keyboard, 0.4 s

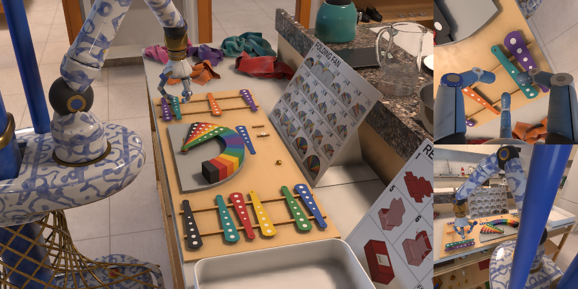R -137 709 1454, 0 100 -1, -55 1 83, 40, tips 0 -28 133, 24 14 132, -24 14 133. Base. Camera 1573, -1 52 85, 100 2 0

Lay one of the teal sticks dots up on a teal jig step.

> a6 f16 w16 q4 x1
